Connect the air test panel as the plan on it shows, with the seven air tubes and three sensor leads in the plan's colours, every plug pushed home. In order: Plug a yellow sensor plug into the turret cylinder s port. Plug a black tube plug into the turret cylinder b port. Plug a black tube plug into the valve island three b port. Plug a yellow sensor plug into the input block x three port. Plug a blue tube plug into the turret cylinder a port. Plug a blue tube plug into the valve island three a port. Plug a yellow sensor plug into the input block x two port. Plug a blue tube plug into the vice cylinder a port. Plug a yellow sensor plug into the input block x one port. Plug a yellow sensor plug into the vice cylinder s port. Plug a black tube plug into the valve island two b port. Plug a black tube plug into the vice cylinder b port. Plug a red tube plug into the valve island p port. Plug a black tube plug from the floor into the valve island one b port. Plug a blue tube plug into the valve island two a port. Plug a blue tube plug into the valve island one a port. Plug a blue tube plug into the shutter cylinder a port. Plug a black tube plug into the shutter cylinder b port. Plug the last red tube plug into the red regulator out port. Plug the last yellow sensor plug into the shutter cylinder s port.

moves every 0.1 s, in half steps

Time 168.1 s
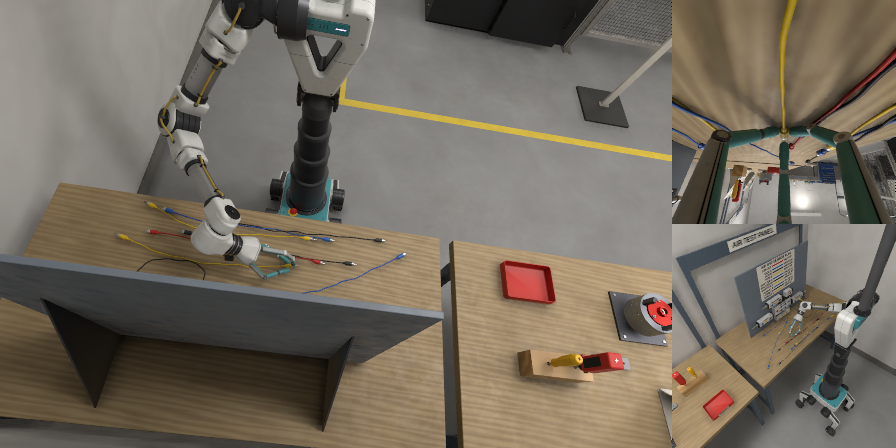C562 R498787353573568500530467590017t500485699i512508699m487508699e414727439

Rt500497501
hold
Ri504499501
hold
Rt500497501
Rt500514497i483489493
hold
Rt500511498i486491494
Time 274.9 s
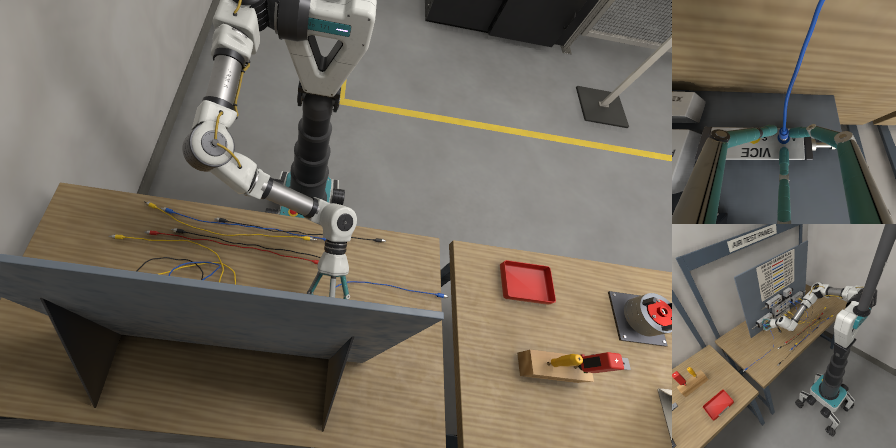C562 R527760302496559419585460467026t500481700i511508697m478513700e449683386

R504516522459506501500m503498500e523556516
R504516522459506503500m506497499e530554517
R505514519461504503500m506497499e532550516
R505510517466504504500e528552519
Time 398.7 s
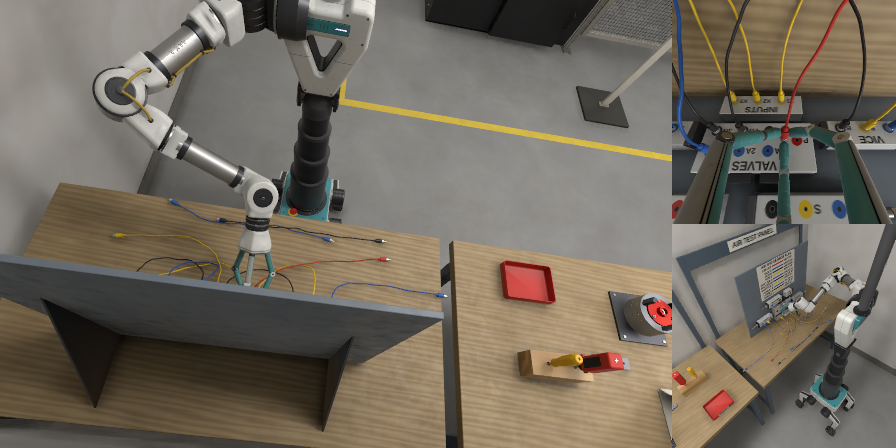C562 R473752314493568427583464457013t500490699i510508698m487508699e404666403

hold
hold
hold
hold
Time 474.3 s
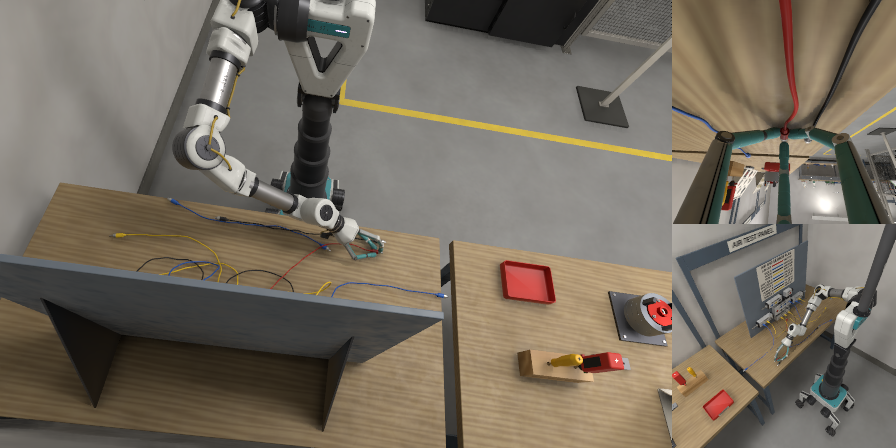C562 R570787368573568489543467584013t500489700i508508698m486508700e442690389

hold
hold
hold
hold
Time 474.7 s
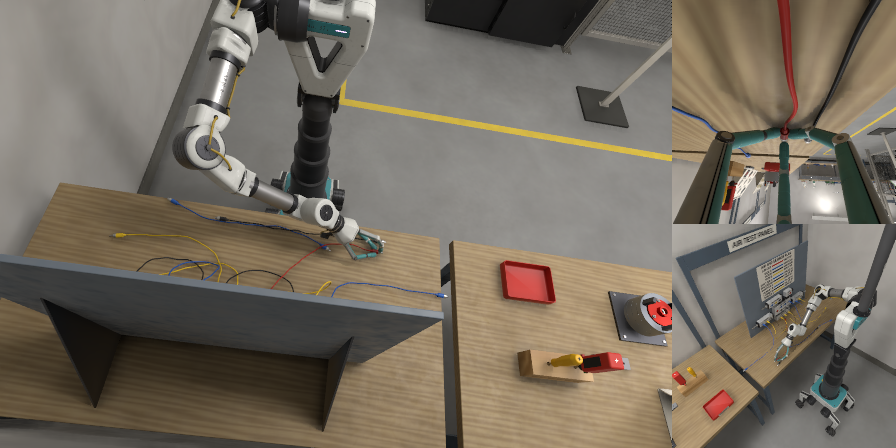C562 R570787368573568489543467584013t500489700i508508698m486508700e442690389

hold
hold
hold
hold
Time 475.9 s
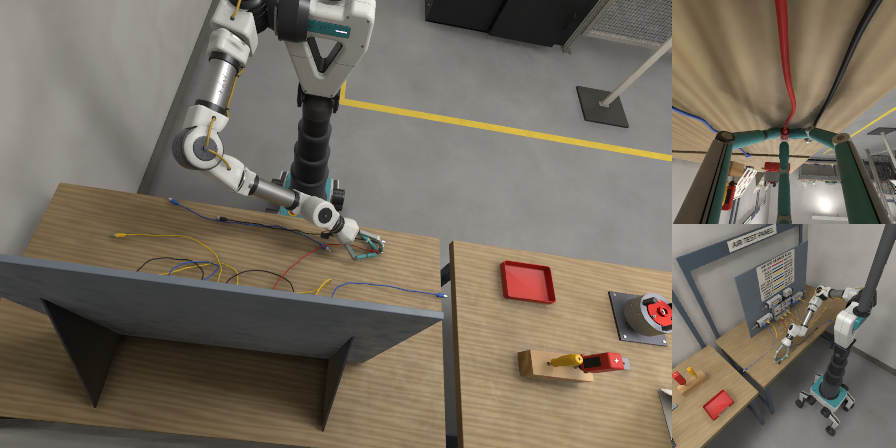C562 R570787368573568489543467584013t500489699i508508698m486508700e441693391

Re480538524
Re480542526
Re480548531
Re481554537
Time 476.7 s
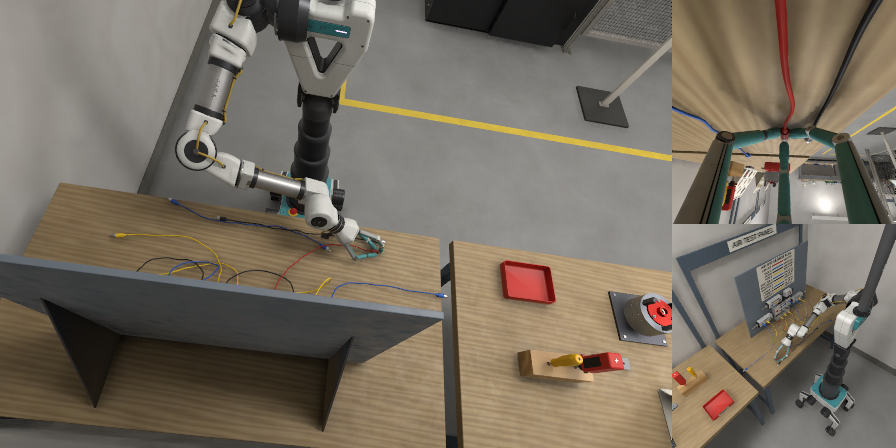C562 R571787368573568490543467584013t500489700i509508698m486508700e435710403

Re497566557
R501498504
R499488502
R496472499498502501500
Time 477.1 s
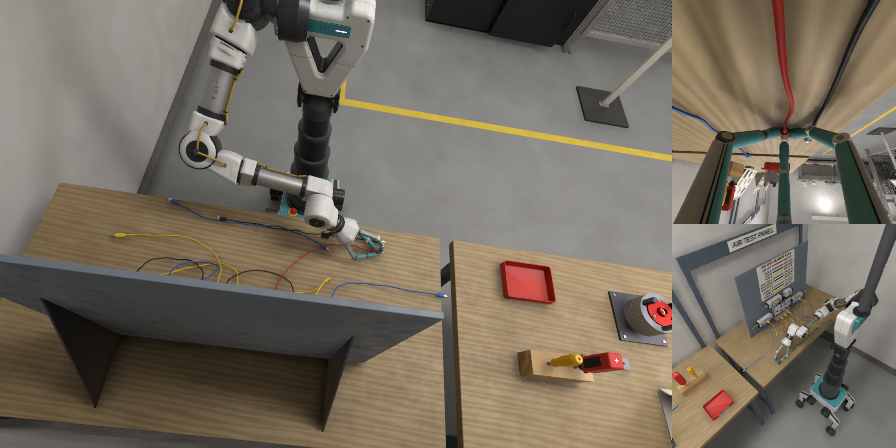C562 R570787369573568490543467584013t500489700i509508698m486508700e435718410

R487448489500506500500
R473424477500510500500
R459404464502514499500
R451392458504518499500
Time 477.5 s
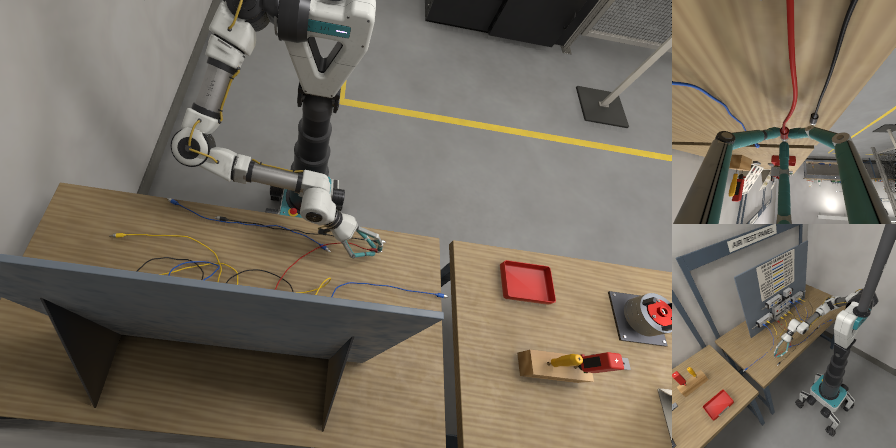C562 R566776365572568486548467581013t500489700i509508698m486508700e430715409

R446390455504518499500
R445390453504518499500
R445390451502518499500
R446390451502516499500
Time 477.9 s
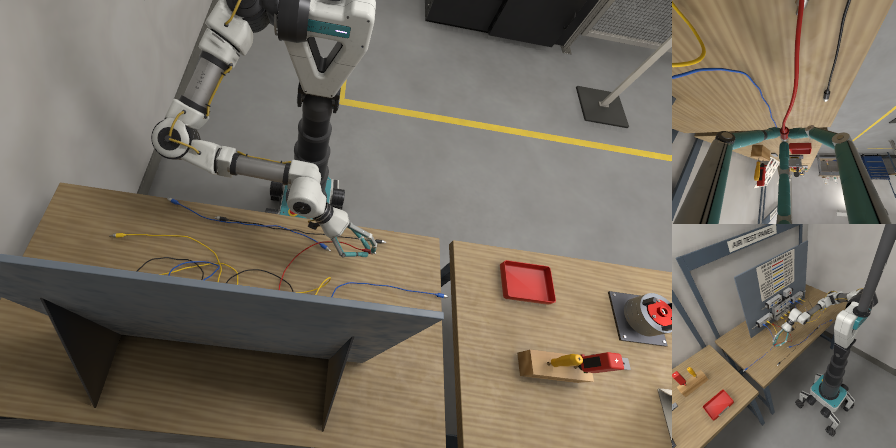C562 R556757356571568479556465575013t500489700i509508698m486508700e421706407

R446392449502516499500
R443394446502514499500
R444394443502512499500
R444396441502510499500
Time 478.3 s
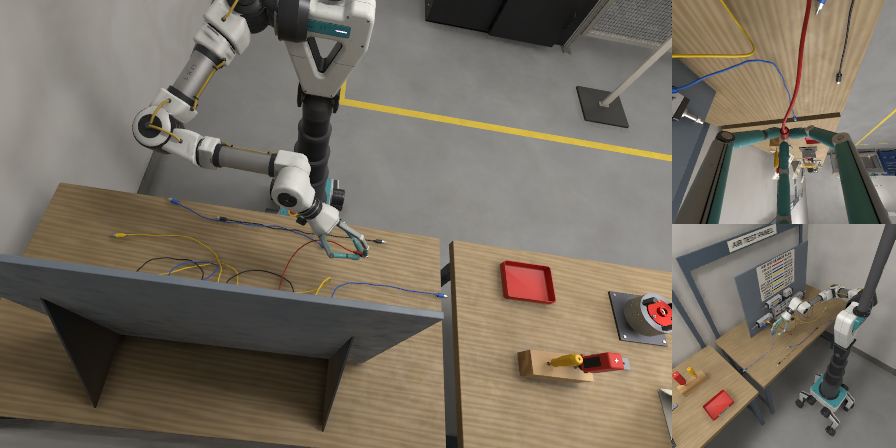C562 R547741347569568474562464570013t500489700i509508698m486508700e414696405

R444398441500508500500
R443398439500508500500
R443400437500506500500
R443398437500506500500
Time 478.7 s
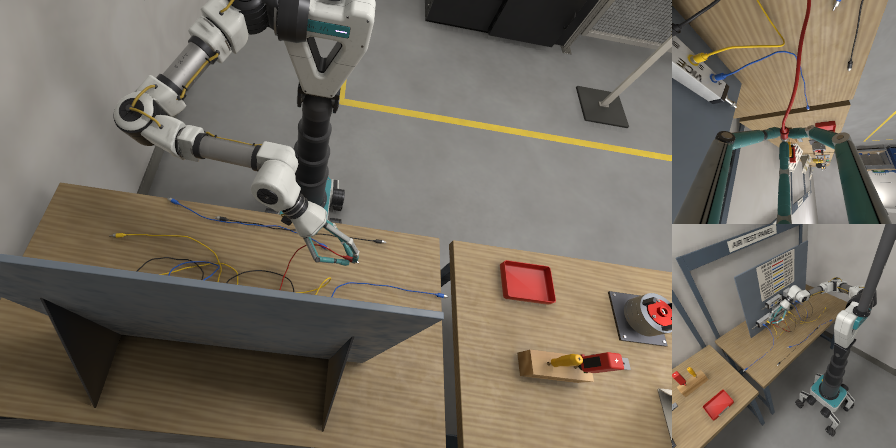C562 R535721335568567471565463566013t500489700i509508698m486508700e409684404

R443398437500506500500
R443398439500506500500
R444396441500506500500
R448392442499506498500
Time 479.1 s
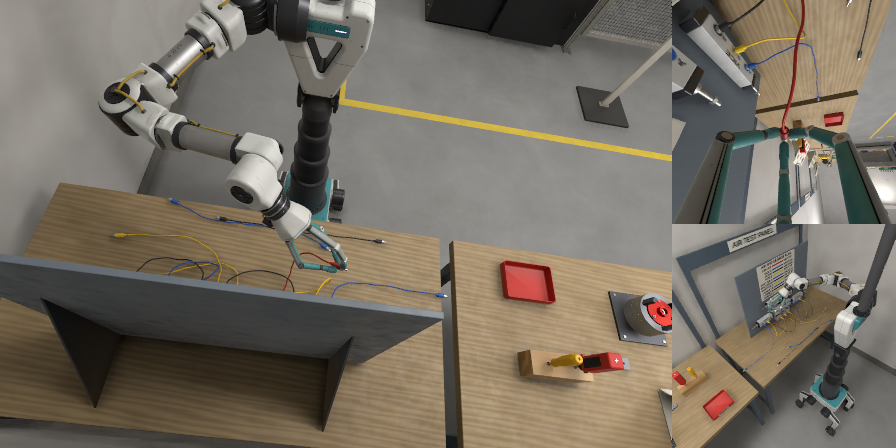C562 R525704324567567468568463564013t500489700i509508698m486508700e406673402

R452390447498508499500
R455386452498508499500
R459380458498506499500e506460490
R464376462499506496500e507458490
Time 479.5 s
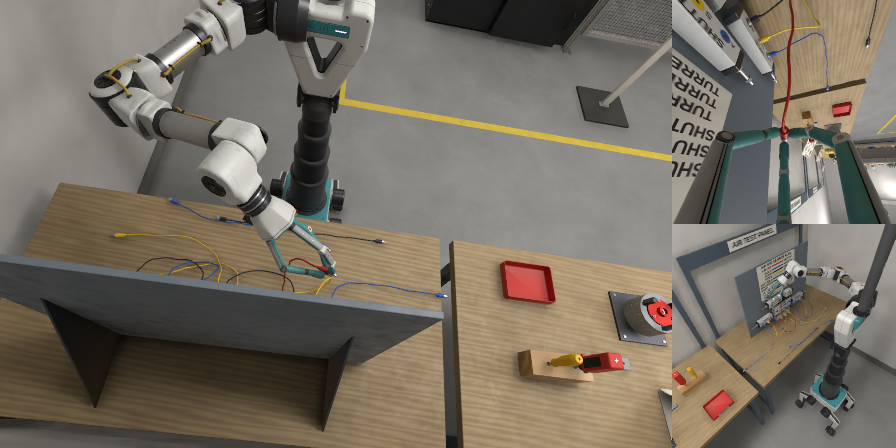C562 R516685314566566465570463561013t500489700i509507698m486508700e406664401

R470376467499506496500e509452489
R473372472497506497500e508444491
R476372482497508497500e507442494
R477370494497510497500
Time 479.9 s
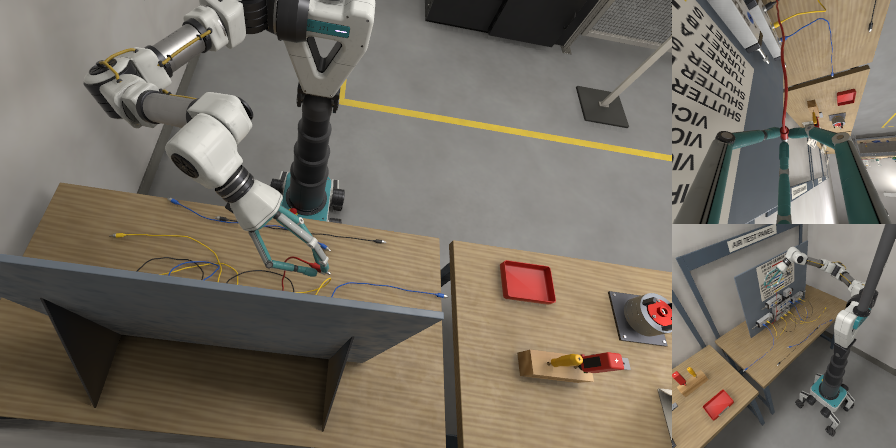C562 R511663309567564462571461559013t500489700i509507698m486508700e407655399

R480376516496518495500
R483390551496528495500
R491414584496536495500
R498442611497542497500e446466551
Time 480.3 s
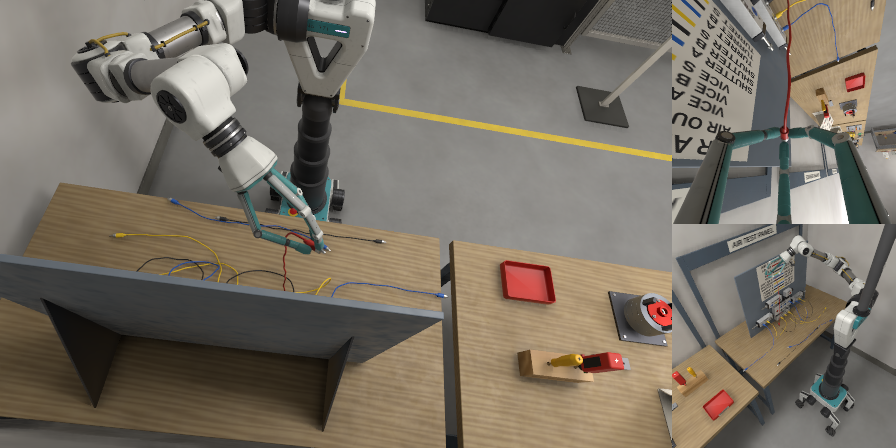C562 R507644314562561451578460549013t500489700i509507698m486508700e404647402

R511468620497544497500
R528486619498546499500
R552494608498544499500
R583498589499544498500
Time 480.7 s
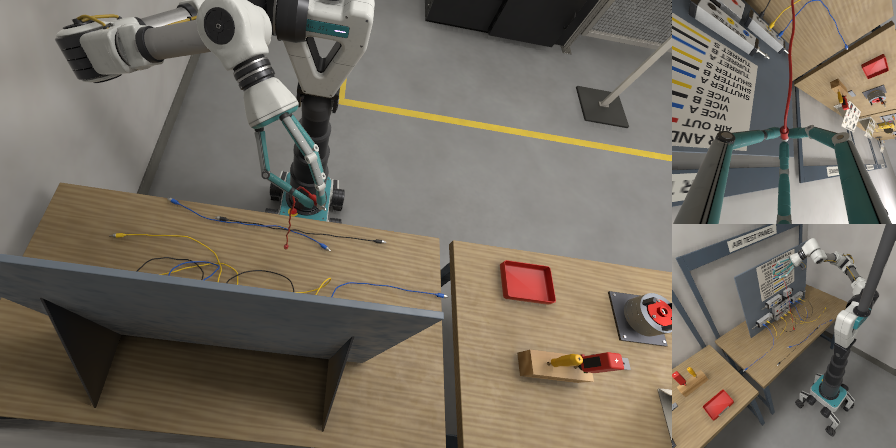C562 R509640333547559435588460527013t500489700i509507698m486508700e400641407

R609502563499540498500
R628504532500534500500
R636504509500528500500
R638504494500524500500e639450442
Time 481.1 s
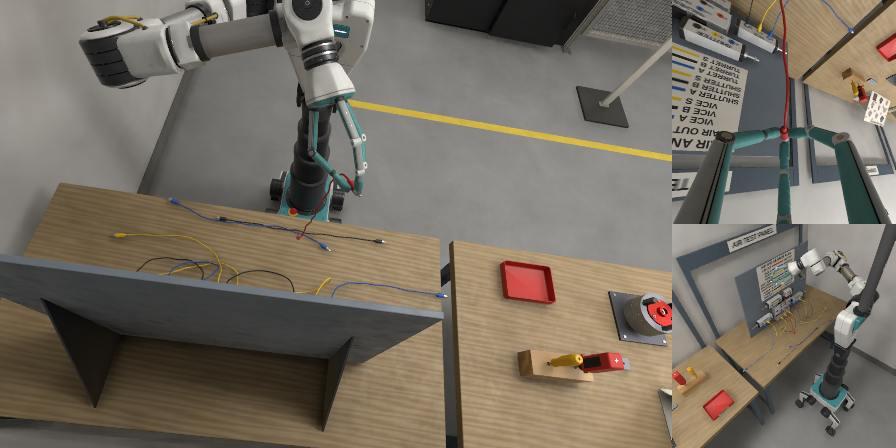C562 R528641340533559426591460508013t500489700i509507698m486508700e420631395

R638504488500520500500e638444459
R637504486500518500500e641446470
R635504484500518500500
R635504484500518500500
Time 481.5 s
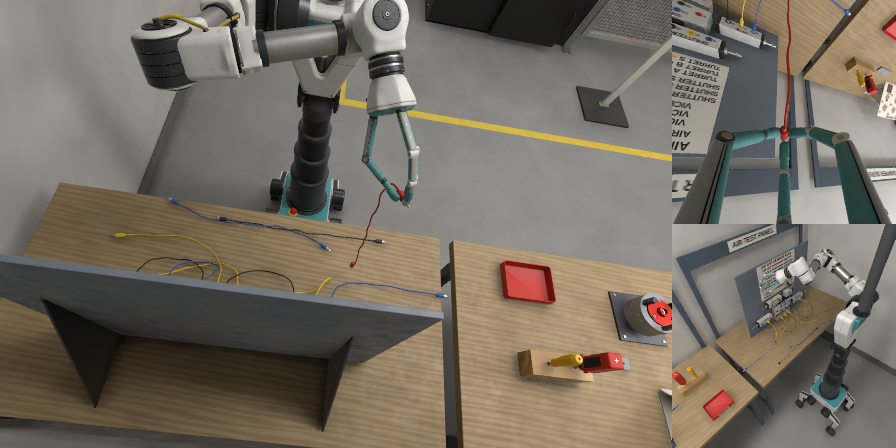C562 R550642336523559423592460497013t500489700i509507698m486508700e446622388

R616504486498516499500
R575502493498510499500
hold
hold
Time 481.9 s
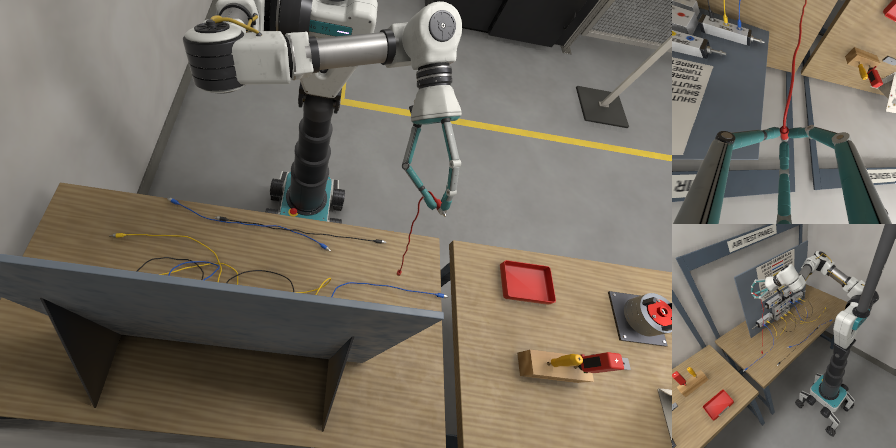C562 R565643334518559421591460490013t500489700i509507698m486508700e463620387

R497496503
hold
hold
hold
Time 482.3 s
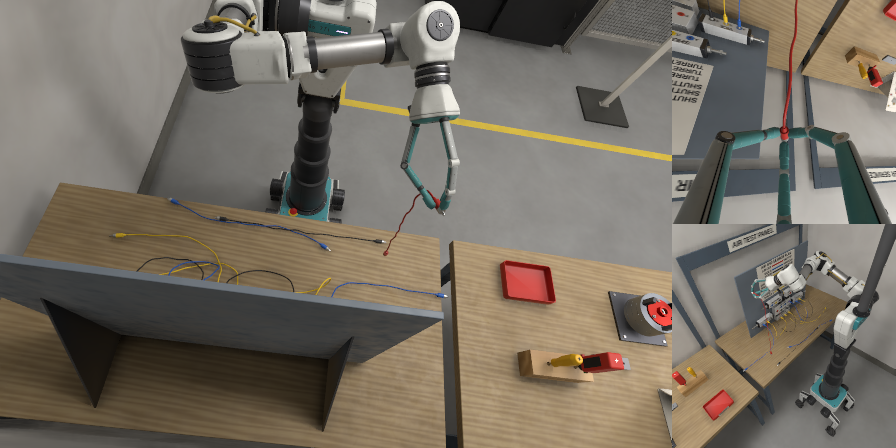C562 R565642334518559421591459490013t500489700i509507698m486508700e463620387

hold
R548500495500506500500
R590502489500512500500
R617504488501516502500e632488517
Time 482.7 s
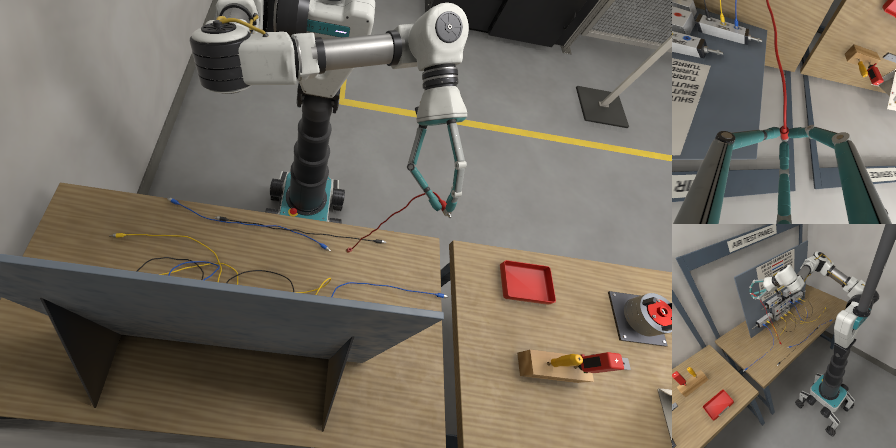C562 R570642333516559421590459488013t500489700i509507698m486508700e470619387

R609504490500514500500e618490521
R579502492498510501500
R549500496498506499500
R524498497
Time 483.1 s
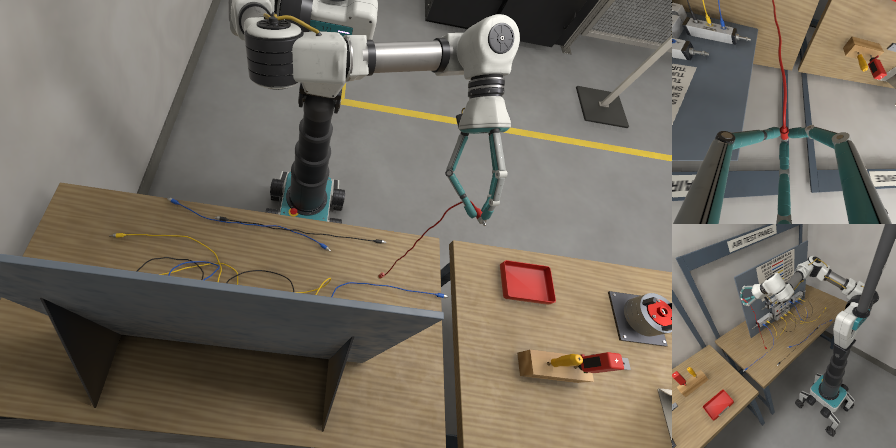C562 R585643331510559420590460482013t500489700i509507698m486508700e488618390

R510498499499502498500
hold
hold
hold
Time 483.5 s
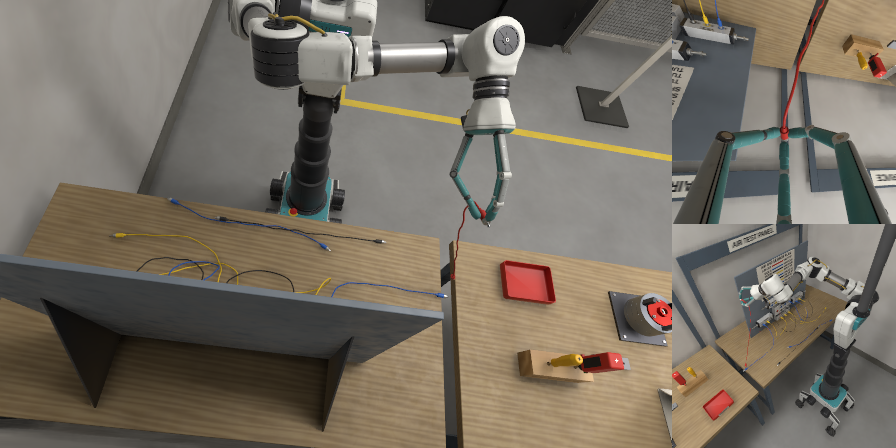C562 R587643331509559420589459480013t500489700i509507698m486508700e490618391

hold
hold
hold
hold
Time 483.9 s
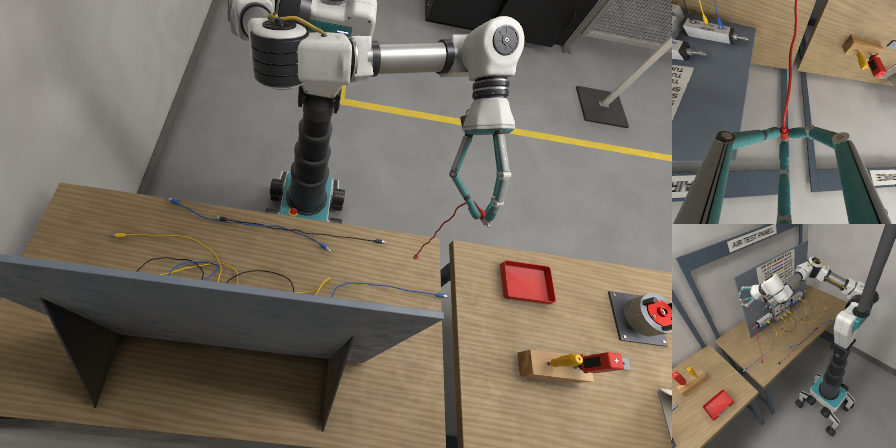C562 R587643331510559420589459481013t500489700i509507698m486508700e490618391

R499498504
hold
R499498504
hold
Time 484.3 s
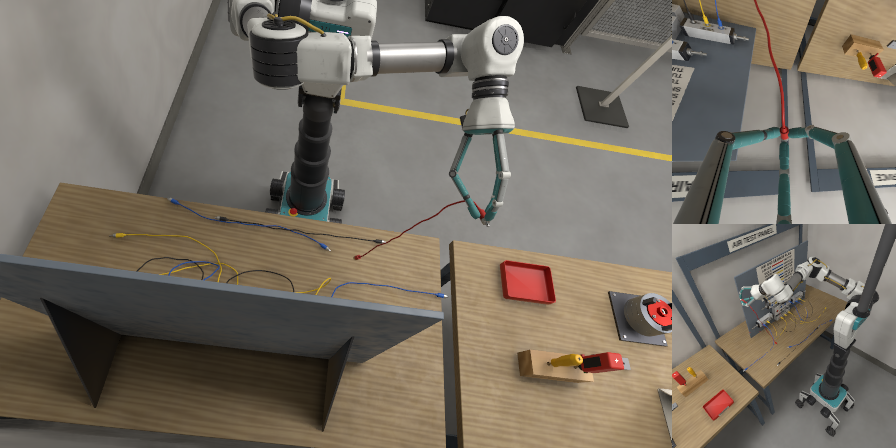C562 R586643331510559420589459481013t500489700i509507698m486508700e489618391

hold
hold
hold
hold
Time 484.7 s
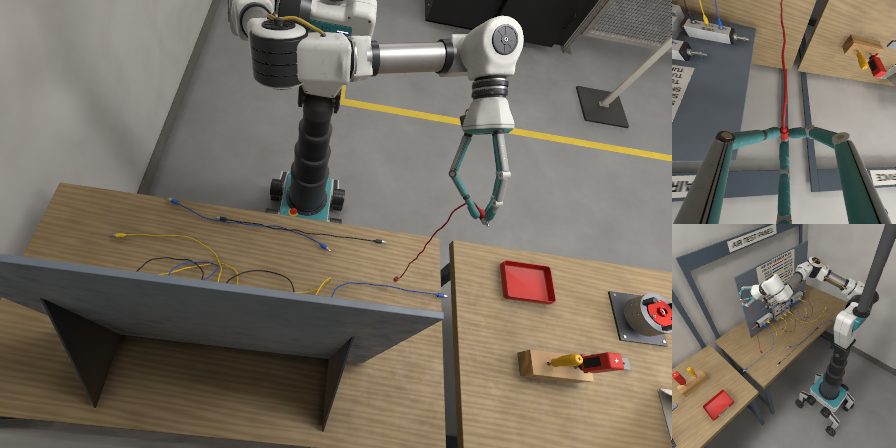C562 R586643331510559420589459481013t500489700i509507698m486508700e489618391

hold
hold
hold
hold
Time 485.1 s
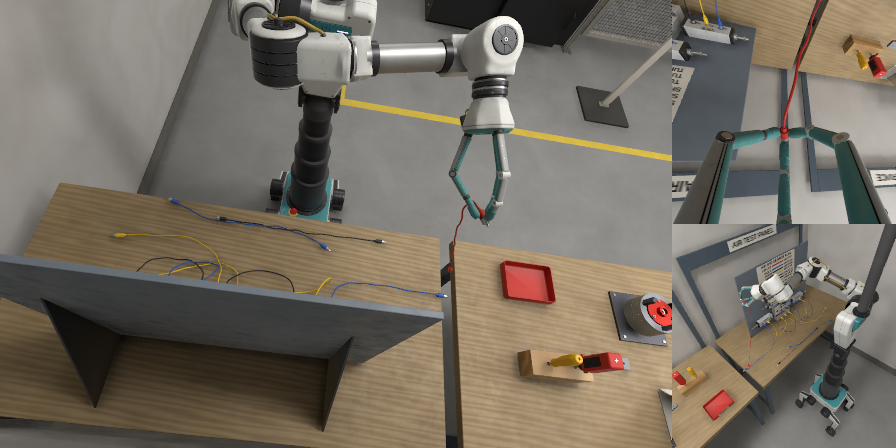C562 R586643331510559420589459481013t500489700i509507698m486508700e489618391

hold
hold
hold
hold
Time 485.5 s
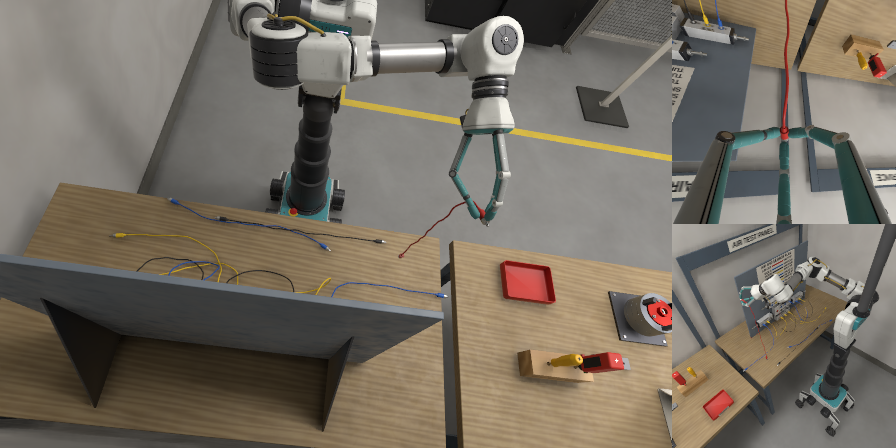C562 R586643331510559420589459481013t500489700i509507698m486508700e489618391

hold
hold
hold
hold
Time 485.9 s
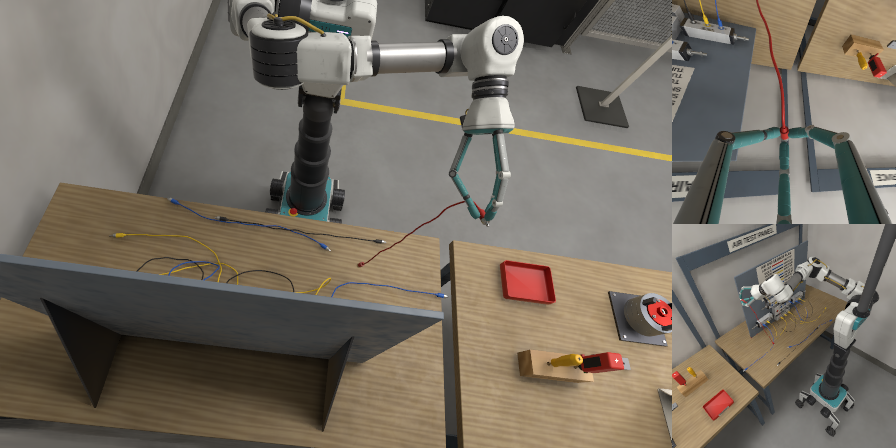C562 R586643331510559420589459481013t500489700i509507698m486508700e489618391

hold
hold
hold
hold
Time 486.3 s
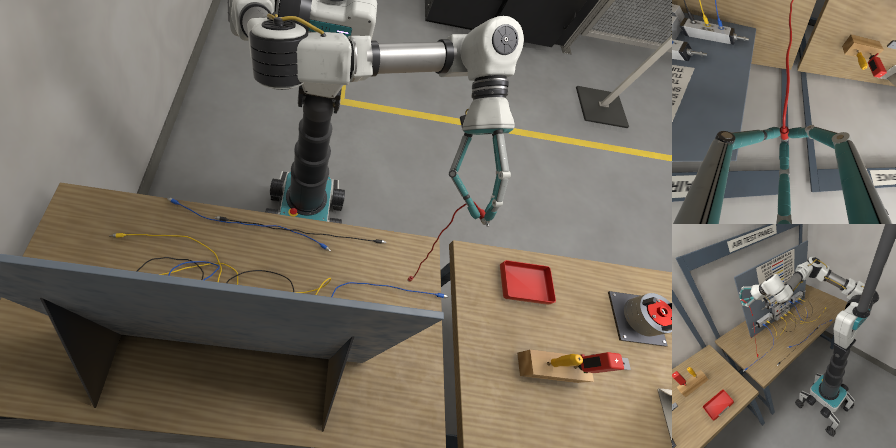C562 R586643331510559420589459481013t500489700i509507698m486508700e489618391

hold
hold
hold
hold
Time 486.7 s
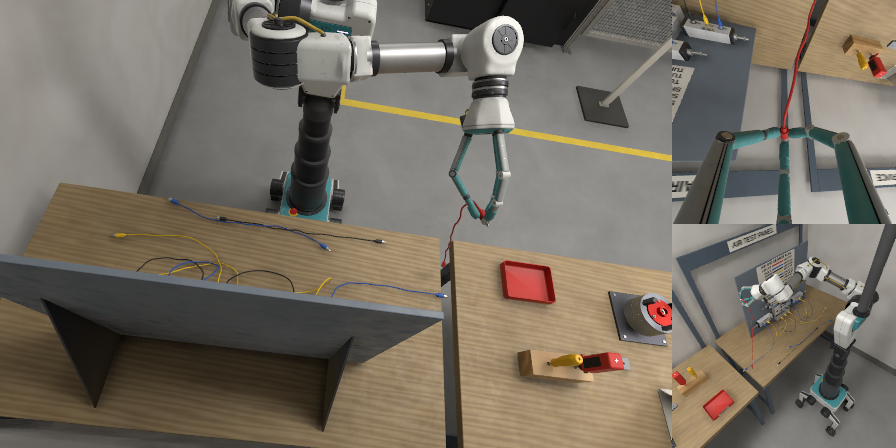C562 R586643331510559420589459481013t500489700i509507698m486508700e489618391

hold
hold
hold
hold
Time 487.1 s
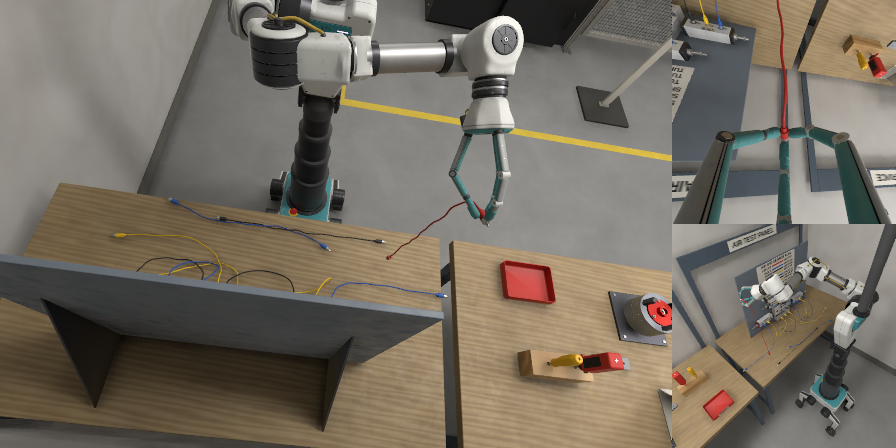C562 R586643331510559420589459481013t500489700i509507698m486508700e489618391

hold
hold
hold
hold
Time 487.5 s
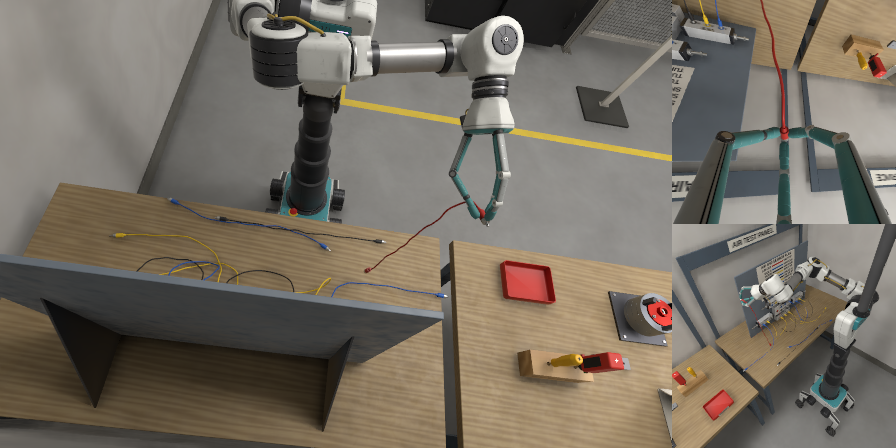C562 R586643331510559420589459481013t500489700i509507698m486508700e489618391

hold
hold
hold
hold
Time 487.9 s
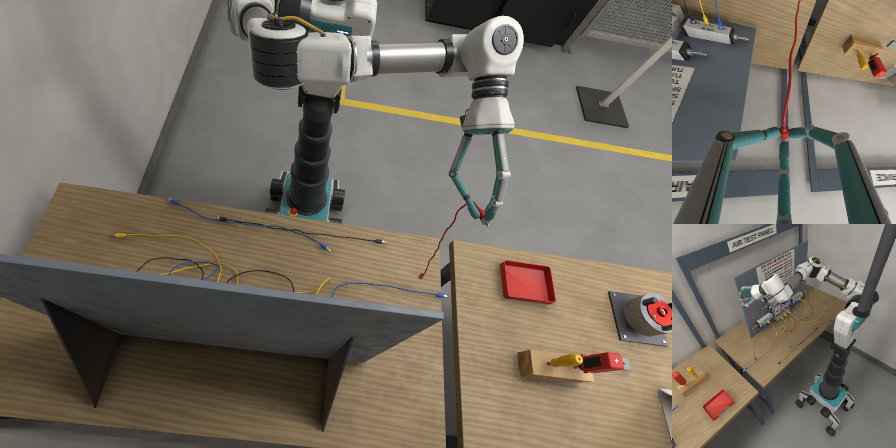C562 R586643331510559420589459481013t500489700i509507698m486508700e489618391

hold
hold
hold
hold
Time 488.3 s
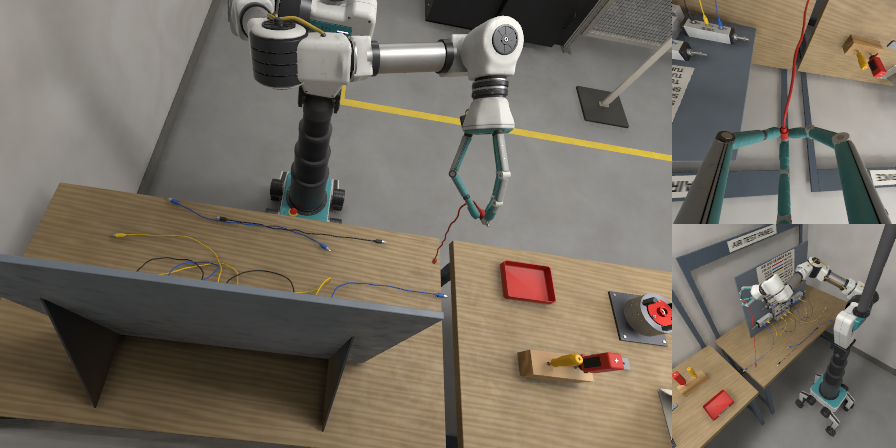C562 R586643331510559420589459481013t500489700i509507698m486508700e489618391

hold
hold
hold
hold
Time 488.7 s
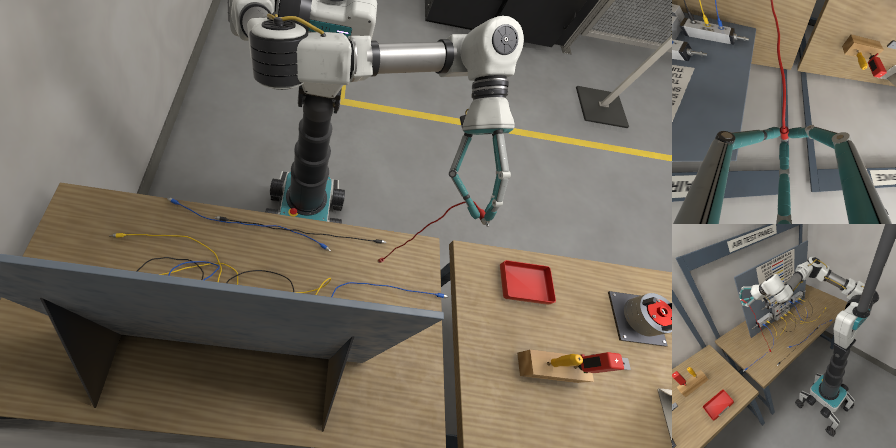C562 R586643331510559420589459481013t500489700i509507698m486508700e489618391

hold
hold
hold
hold
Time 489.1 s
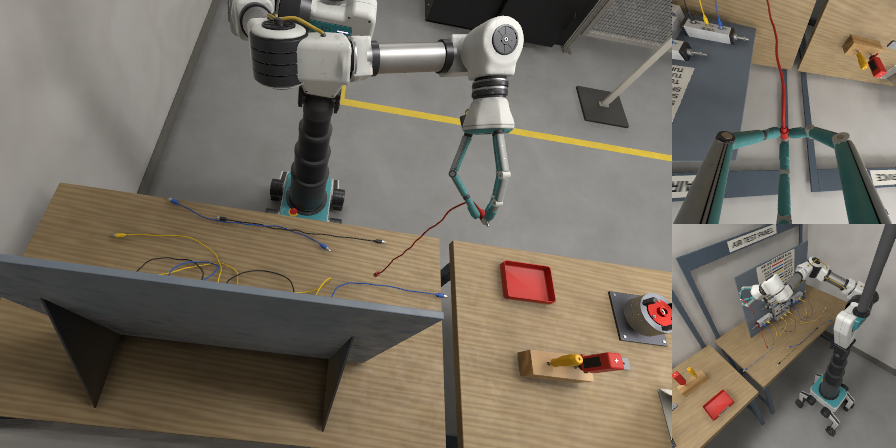C562 R586643331510559420589459481013t500489700i509507698m486508700e489618391

hold
hold
hold
hold
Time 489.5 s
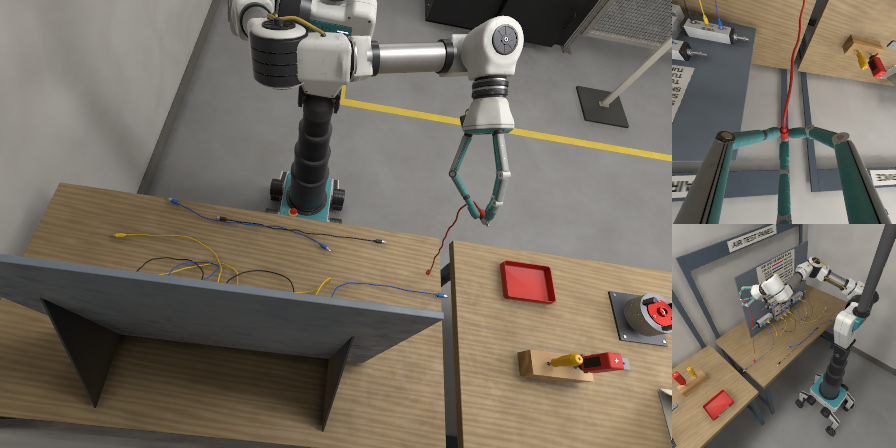C562 R586643331510559420589459481013t500489700i509507698m486508700e489618391

hold
hold
hold
hold
